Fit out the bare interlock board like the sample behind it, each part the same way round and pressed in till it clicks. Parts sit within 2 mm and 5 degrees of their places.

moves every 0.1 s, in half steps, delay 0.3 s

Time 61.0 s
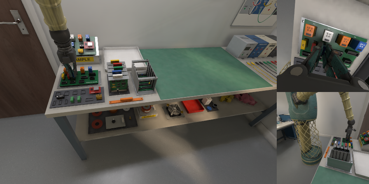C546 R412630410500600500597500523011e436467357

R500530500
R500516500
R500504500
R500494500
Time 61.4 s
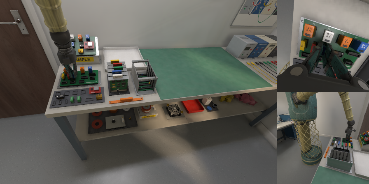C546 R412632410500600501597500523011e436469357

R500492500
hold
hold
R500490500500500500510
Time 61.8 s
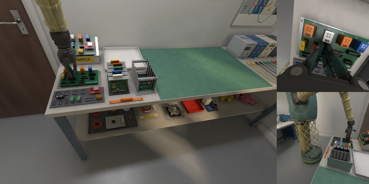C546 R412632410500600501597500523011e436468357

R500490500500500500505
hold
R500502498
hold
hold
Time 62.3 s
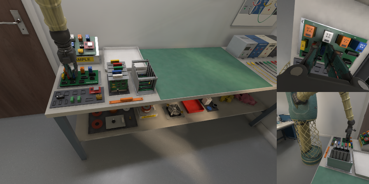C546 R412630410500600501597500523017e436467357

hold
R501490494
R502482486500500500504
R510480461
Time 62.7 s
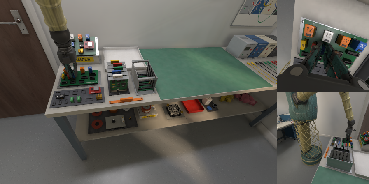C546 R412630410500600501597500523016e436467357

R518486430
R523496405
R524502395
R526510392
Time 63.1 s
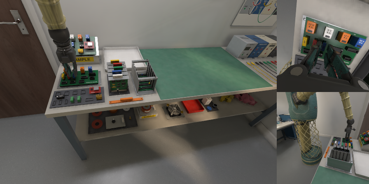C546 R413628406500600501597500523020e436463355

R528512394498500498500
R525514403
R521514419
R514514446
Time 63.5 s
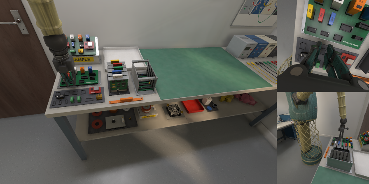C546 R418628385500600501597500523020e433455352

R508512467
R502506486
hold
hold
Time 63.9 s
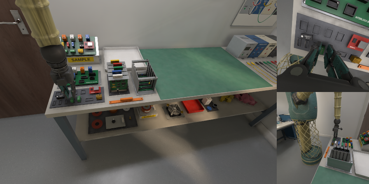C546 R423631367500600501597500523020e429455350

hold
hold
R500508500
R500516500
R500522500
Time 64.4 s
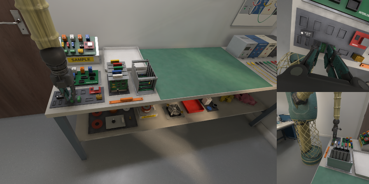C546 R423632366500600500597500523020e428455351

R500524500
R500520500
R500510500
hold
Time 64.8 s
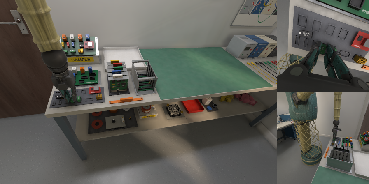C546 R423636366500600500597500523020e428458352

hold
R500500500500500500487
hold
hold
hold
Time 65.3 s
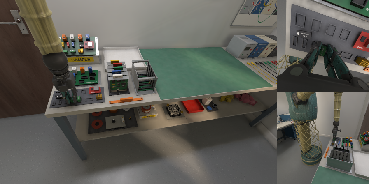C546 R423638366500600500597500523020e427460353

hold
hold
R500490500
R496480502500504500500
R487472513500522500500
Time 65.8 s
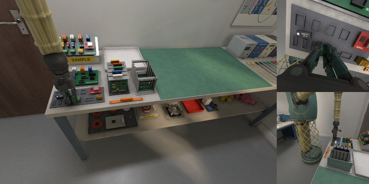C546 R423638366500600500597500523013e427460353

R479474529500542500500
R472478541500560500500
R467484548500570500500
R463488550500574500500
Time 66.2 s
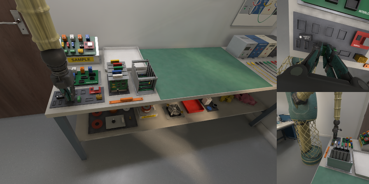C546 R422633368500600500599500512013e427457351

R461490551502574500500
R463492550502574500500
R463494550500576500500
R465496550500576500500e452516489
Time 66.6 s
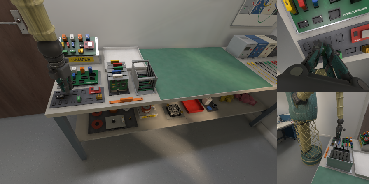C546 R415630378500600500592500461013e423456350

R465498548502572500500e451518490
R469500542502564500500
R474502535502554500500
R483504524502536500500
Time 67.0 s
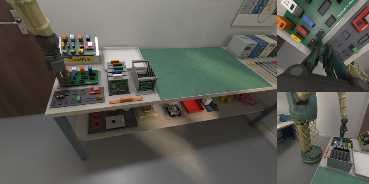C546 R407629389500600500557500418013e413458347

R492502515500522500500e490510499
R497502506e502504502
Re504502502
hold
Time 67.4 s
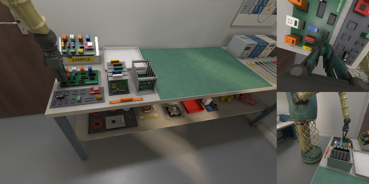C546 R402630395500600500526500403013e403462345

hold
hold
hold
hold
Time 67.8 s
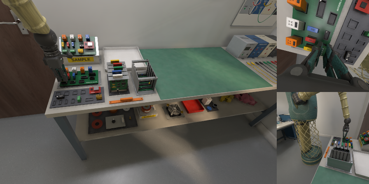C546 R402630396500600500523500403013e404463345

R498504500500502500500
R496506498
R498510498
R500512500
R500518500
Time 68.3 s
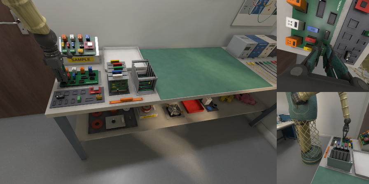C546 R402630396500600500522500403013e403463346

R500522500
R500534500
R500548500
R500548500
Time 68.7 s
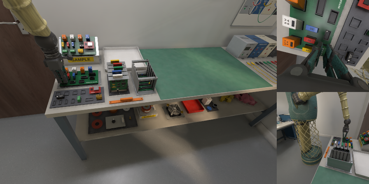C546 R401633396500600500522500403013e403465346

R500504504
hold
hold
hold
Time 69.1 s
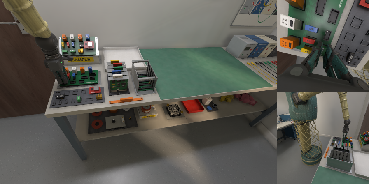C546 R401634396500600500522500403013e403467347

hold
R500502502
R500500500
hold
R500496500
R500494500
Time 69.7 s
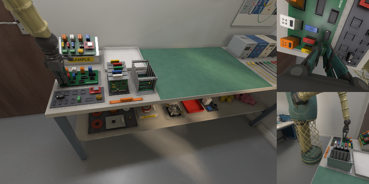C546 R401634396500600500522500403013e403467347

hold
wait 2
R500494500500500500510
R500494500500500500507
hold
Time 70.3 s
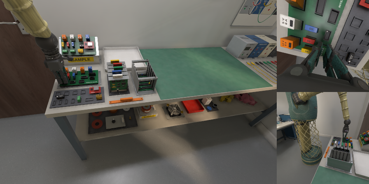C546 R401634396500600500522500403013e403466347

hold
hold
hold
hold
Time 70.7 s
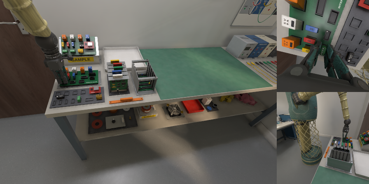C546 R401633396500600500522500403020e403466347

R500488500
R502476498500496500500
R513468488500480500500
R525470473500462500500
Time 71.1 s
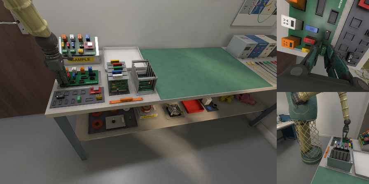C546 R401633396500600500522500403020e403466347

R538480463500442500500
R549492456500428500500
R551500452500424500500
R549504452500424500500
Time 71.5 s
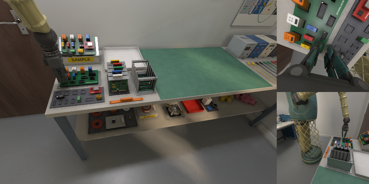C546 R405627392500600500541500409020e407459346

R549506450498424498500
R551510452498424498500
R551512454500424500500
R549514452500426500500
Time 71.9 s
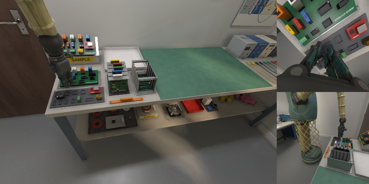C546 R416627382500600501584501446020e421454348

R543514457500434500500
R534514464498446498500
R524512477498462498500
R515508486500478500500
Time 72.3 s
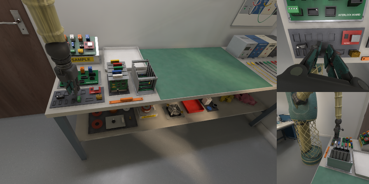C546 R427630372500600501600500498020e432454351

hold
R502500498500498500500
hold
hold
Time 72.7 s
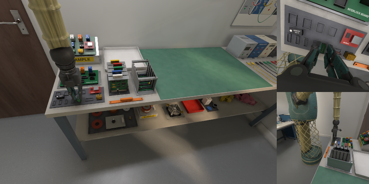C546 R431632368500600501597500523020e436455352

hold
R502508500
R502516498
R500522498
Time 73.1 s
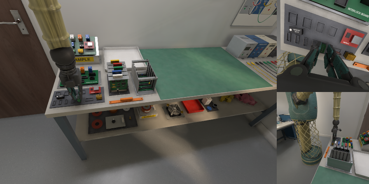C546 R431632368500600501597500523020e436455352

R500524500
R500518500
R500510500
hold
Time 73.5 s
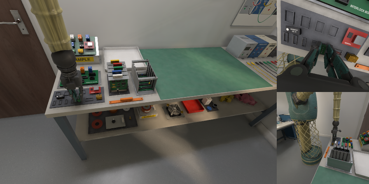C546 R432636368500600500597500523020e435458353

hold
R500500500500502500486
hold
hold
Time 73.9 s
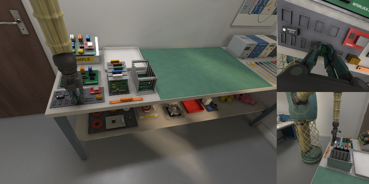C546 R432638368500600501597500523020e435461354

hold
hold
hold
R498488500
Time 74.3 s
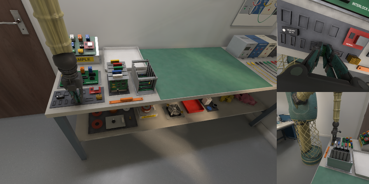C546 R432638368500600501597500522013e435461354

R496476502500504500500
R489468513500522500500
R481466528500544500500
R472472541500560500500
R469482550500570500500
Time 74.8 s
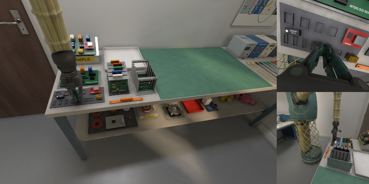C546 R431635368500600501598500519013e435459353

R468488552500574500500
R468490552500576500500
R468494552502574500500
R468496552502574500500e459512497
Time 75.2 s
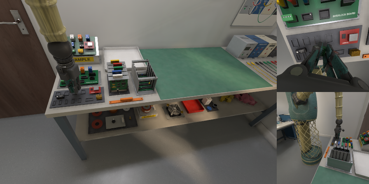C546 R426630378500600500596500473013e432455351

R467498550502574500500e459516497
R469500550502574502500e451520493
R472504541500564502500e451522493
R478504535500552500500e457520495
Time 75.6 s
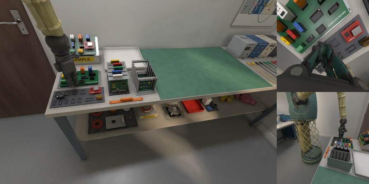C546 R419628389500600501567500426013e424456350

R487504524502536500500e472516497
R490504515502522500500e484510498
R497504506e494508501
R500502502500502500500
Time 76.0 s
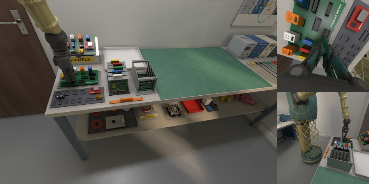C546 R413629398500600501527501404013e412461348

hold
hold
hold
hold
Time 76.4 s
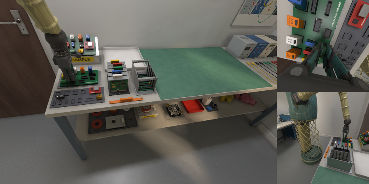C546 R412630399500600501523501403013e411462349

hold
R500502498
R502506498
R502510498
R500512500
R500516500
R500522500
R500532498
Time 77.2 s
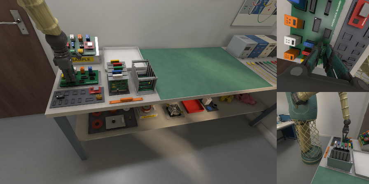C546 R413631398500600501523501403013e412463349

R500542498
R500542498
R500544498
R500532498
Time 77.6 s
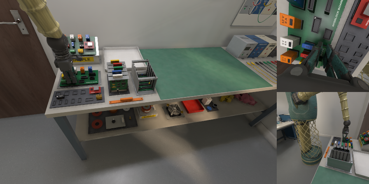C546 R413634399500600501523501403013e412466350

R500516498
R500504498
R498492498
R498490498
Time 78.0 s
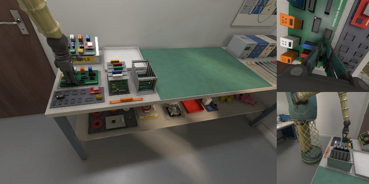C546 R413634399500600501523501403013e412467350

hold
hold
R500490498500500500510
R500490498500500500507
hold
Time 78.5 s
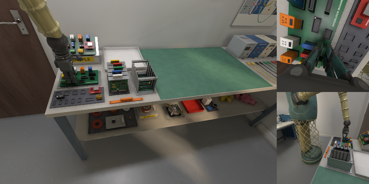C546 R413634399500600501523501403013e411466350

hold
hold
hold
hold
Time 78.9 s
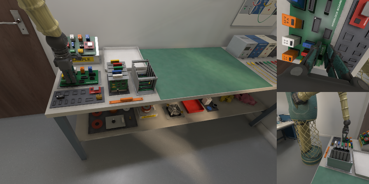C546 R413633398500600501523501403020e411465350

hold
R498488500
R498478496500498500505
R493474475500496500500
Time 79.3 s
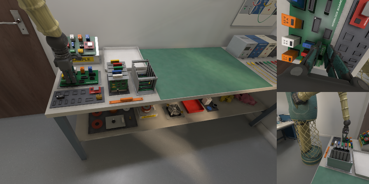C546 R413633398500600501523501403020e411465350

R488482447500494500500
R481496420498492500500
R477510404498490500500
R477520404500488498500
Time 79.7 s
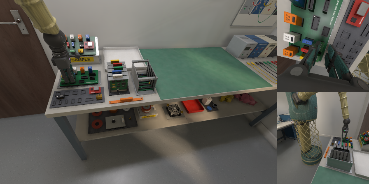C546 R412629395500600501525501403025e411461348

R481520418500490498500
R486518443498494500500
R492514469
R498508486498498500500
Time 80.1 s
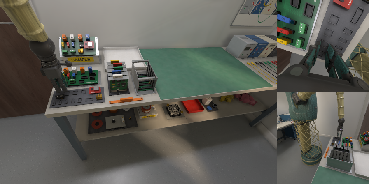C546 R407631375501600501532501405025e409457345

R500504496
R498500500500500500500
hold
hold
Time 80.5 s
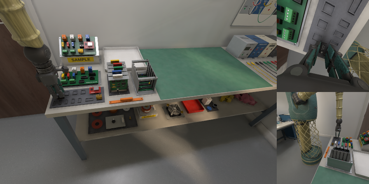C546 R406634369501600500534500406025e407458345

hold
R498508498500502500500
R498514498500504500500
R498518498
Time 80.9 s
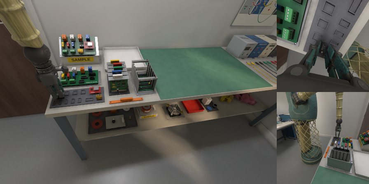C546 R406634370501600500534500406025e407458345

R498516500
R500510502
R500506500
hold
